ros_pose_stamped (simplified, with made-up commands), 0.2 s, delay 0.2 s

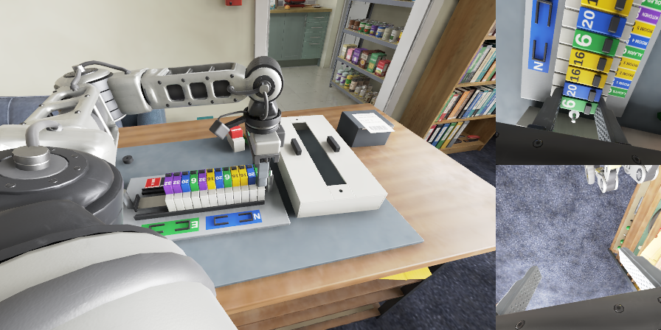R 299 -357 301, 0 0 -100, 0 100 0, 110. L 359 324 78, 0 0 -100, 53 85 0, 44. Base. Head 49 40. Camera 97 64 412, 51 57 -64, 75 -66 0
right_pose: {position: {x: 0.2985, y: -0.3573, z: 0.3005}, orientation: {x: 0.000, y: -1.000, z: 0.001, w: 0.000}}
right_gripper: {position: 0.1100}
left_pose: {position: {x: 0.3593, y: 0.3236, z: 0.0781}, orientation: {x: -0.277, y: -0.961, z: 0.002, w: 0.001}}
left_gripper: {position: 0.0436}
base: {forward: 0.0000, left: 0.0000, turn_left: 0.000}
head: {pan: 0.850, tilt: 0.699}

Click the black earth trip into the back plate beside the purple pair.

right_pose: {position: {x: 0.2980, y: -0.3577, z: 0.3000}, orientation: {x: 0.000, y: -1.000, z: 0.001, w: 0.000}}
left_pose: {position: {x: 0.3593, y: 0.3238, z: 0.0833}, orientation: {x: -0.277, y: -0.961, z: 0.001, w: 0.002}}
left_gripper: {position: 0.0549}
base: {forward: 0.0001, left: 0.0000, turn_left: 0.000}
head: {pan: 0.848, tilt: 0.699}
